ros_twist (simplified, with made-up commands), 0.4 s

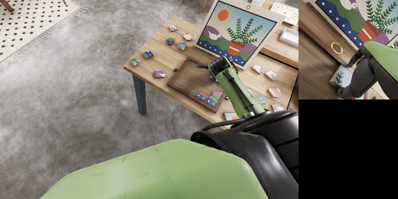R 437 -504 32, -10 -19 -98, 63 -77 8, 38, tips 15 10 124, 15 81 125, 6 45 63, -10 43 55. Base. Head -17 64. Camera 108 -18 683, 42 -13 -90, -30 -95 0

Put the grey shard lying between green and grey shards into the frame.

twist: {linear: {x: 0.003, y: -0.002, z: 0.000}, angular: {x: 0.00, y: 0.00, z: 0.00}}
gripper: {position: 0.037}
thumb: {thumb_x: 0.000, thumb_y: 0.002, thumb_z: 0.000}
index: {index_x: -0.003, index_y: -0.002, index_z: 0.002}
middle: {middle_x: 0.000, middle_y: 0.000, middle_z: 0.000}
ring: {ring_x: 0.000, ring_y: 0.000, ring_z: 0.000}
cmd_vel: {linear: {x: 0.000, y: 0.000}, angular: {z: 0.000}}
head: {pan: 0.00, tilt: 0.00}
